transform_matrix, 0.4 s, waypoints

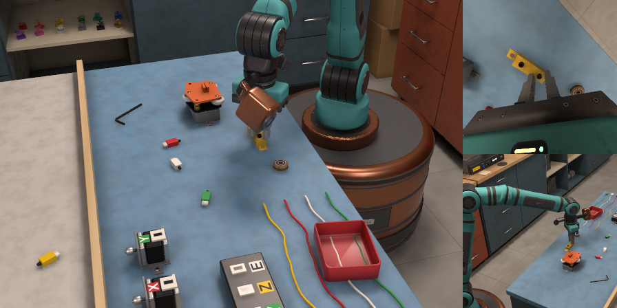R 732 146 30, 0 0 -100, -21 98 0, 20. Camera 1588 763 698, -64 -52 -57, -62 78 -2
matrix: -0.977 -0.211 0.002 0.732 -0.211 0.977 -0.003 0.146 -0.001 -0.003 -1.000 0.030; gripper: 0.020

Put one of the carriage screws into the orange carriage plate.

matrix: -0.978 -0.209 0.002 0.732 -0.209 0.978 -0.002 0.146 -0.002 -0.002 -1.000 0.028
